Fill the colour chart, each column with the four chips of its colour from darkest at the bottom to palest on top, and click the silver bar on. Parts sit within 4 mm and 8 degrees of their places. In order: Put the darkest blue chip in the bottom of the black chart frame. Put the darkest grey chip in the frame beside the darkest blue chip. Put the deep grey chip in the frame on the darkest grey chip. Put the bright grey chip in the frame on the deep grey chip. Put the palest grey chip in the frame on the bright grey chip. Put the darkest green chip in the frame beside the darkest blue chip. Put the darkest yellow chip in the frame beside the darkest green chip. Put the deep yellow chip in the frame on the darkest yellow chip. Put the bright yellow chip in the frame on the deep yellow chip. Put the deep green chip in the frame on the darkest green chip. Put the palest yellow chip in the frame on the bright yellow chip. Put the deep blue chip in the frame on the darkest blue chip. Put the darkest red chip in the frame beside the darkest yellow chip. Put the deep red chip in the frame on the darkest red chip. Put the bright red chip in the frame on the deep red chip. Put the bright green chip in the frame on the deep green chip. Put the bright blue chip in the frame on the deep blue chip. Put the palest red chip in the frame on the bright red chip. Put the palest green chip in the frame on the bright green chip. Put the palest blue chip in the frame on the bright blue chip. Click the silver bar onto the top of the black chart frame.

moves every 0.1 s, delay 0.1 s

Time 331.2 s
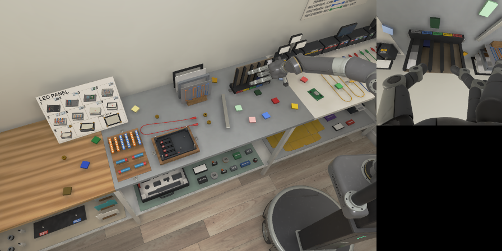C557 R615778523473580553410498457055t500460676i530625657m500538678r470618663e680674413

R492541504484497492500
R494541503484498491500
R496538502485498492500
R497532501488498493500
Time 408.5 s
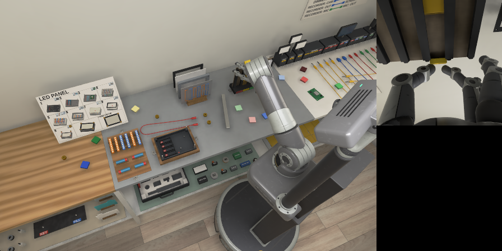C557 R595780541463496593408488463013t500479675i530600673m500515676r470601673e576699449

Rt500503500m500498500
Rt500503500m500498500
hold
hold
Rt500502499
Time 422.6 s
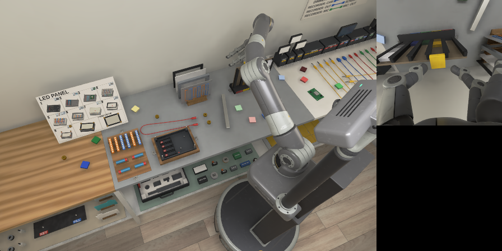C557 R592775549495599511403497477056t500460676i530624657m500538678r470625657e572698446

R499505502493500498500
R499504501
R500504501
hold
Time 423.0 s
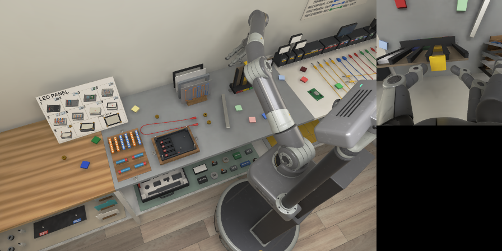C557 R592777550499600500403499477056t500460676i530624657m500538678r470625657e577704452

R500500499
hold
hold
hold
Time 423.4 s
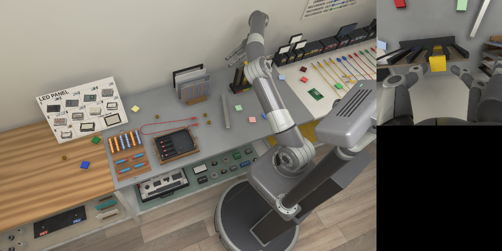C557 R592778550499600500403499477056t500460676i530624657m500538678r470625657e577704452

R500500500500501500500
R501501500500501499500
R501502500
R500502500
hold
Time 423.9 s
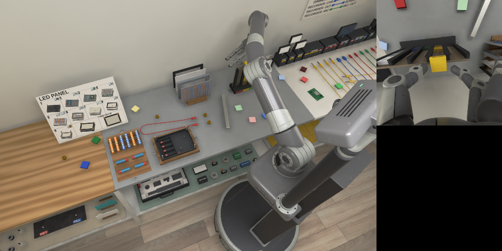C557 R592778550499600500402499478056t500460676i530624657m500538678r470625657e577704452

Rt500505500m500496500
Rm500495500
Rt500505500m500495500
Rt500505500m500495500
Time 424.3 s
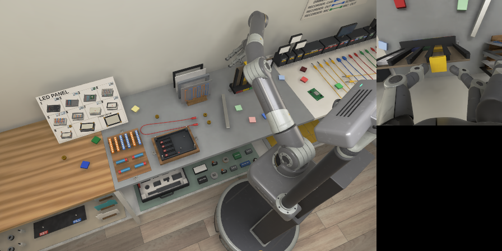C557 R592779550499600500402499478049t500463676i530624657m500535678r470625657e577704452

Rt500506500m500495500
Rm500495500
Rt500505500m500495500
Rt500506500m500495500
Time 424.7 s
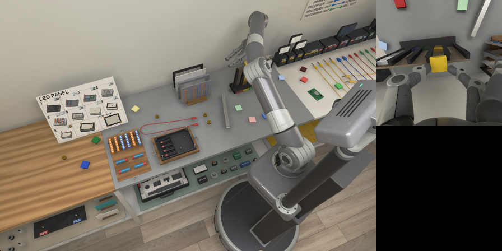C557 R592778550499600500402499478039t500468676i530624657m500530678r470625657e577704452

Rt500503499m500497499r500499501
Rt500505498i500494505m500493497r500493506
R500501500i500493506m500492497
Rt500506499i500493506m500491498r500492506
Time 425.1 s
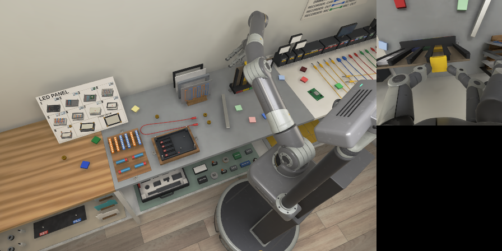C557 R592779550499600500402499478036t500470676i530622659m500529678r470621660e577704452

Rt500506499i500492506r500492506
Ri500492506r500492506
Ri500492506r500492505
Ri500492505r500492505
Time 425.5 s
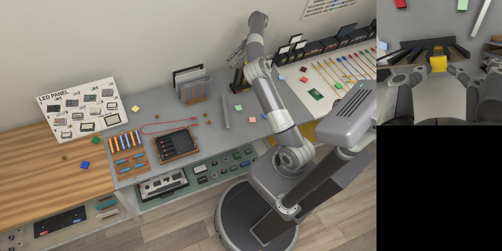C557 R592779550500600500402500478036t500470676i530612667m500529678r470612667e577704452

Rr500492505
Ri500497502r500492504
Ri500496502r500494503
hold
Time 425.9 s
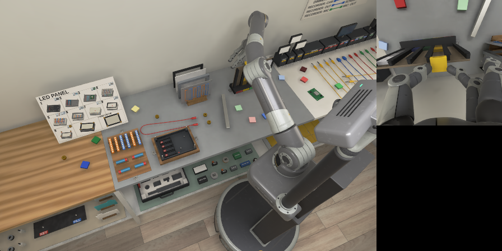C557 R592779550500600500402500478036t500470676i530606671m500529678r470602673e577704452

hold
R500496500i500497501
R500493499501500501500
R501493499504500502500
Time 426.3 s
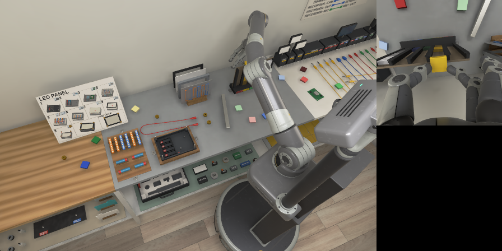C557 R592778550499600500402499478036t500470676i530601673m500529678r470600673e577704452

R500495499508500502500
R500496498512499503500
R500495496516499505500
R502494495518499505500
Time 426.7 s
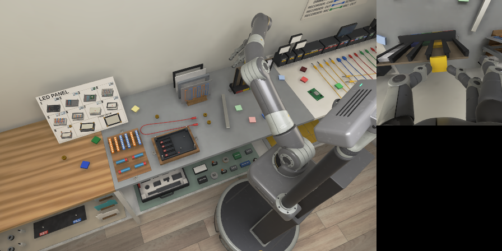C557 R592776549494599514403498477036t500470676i530600673m500529678r470600673e572698446

R503495495518499505500
R502496495518499505500
R502497494518499505500
R502497493518499505500e496482475
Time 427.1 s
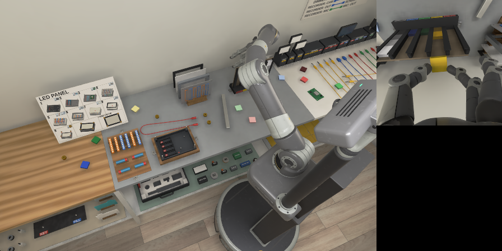C557 R593774548486590540403496475036t500470676i530600673m500529678r470600673e566688433

R502498493518499505500e499483478
R502499494518498505500e504483482
R502500493518498505500e507485486
R502500493518499505500e510487490
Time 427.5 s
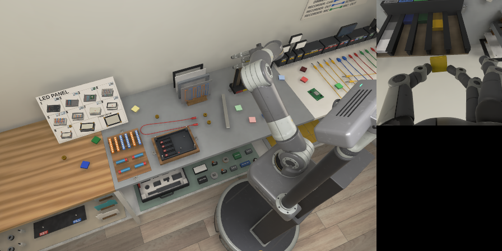C557 R593773545478575563404495471036t500470676i530600673m500529678r470600673e566681423

R502500494518499505500e516486495
R503501494518498505500e520488501
R503501494518498505500e513496507
R502501494518499505500
